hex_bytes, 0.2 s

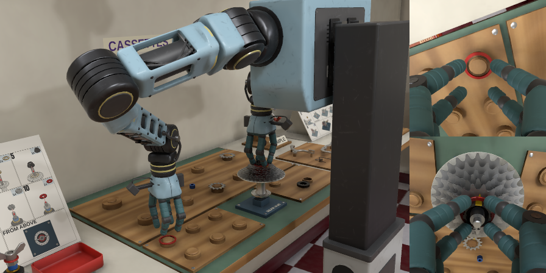R 147 389 1144, 0 100 1, -59 1 -81, 13, tips 19 -15 131, 19 15 131, -19 15 131, -19 -15 131. L -110 477 933, 0 100 0, -47 0 88, 25, tips 19 21 131, 19 -21 131, -19 -21 131, -19 21 131. Base. Camera 530, -1 27 96, 100 4 0

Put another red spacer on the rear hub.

80080280A800800800E0A80178781F80089A8328008AD839800765833800800800800800800C56800800800800800800800800800800800800800800800
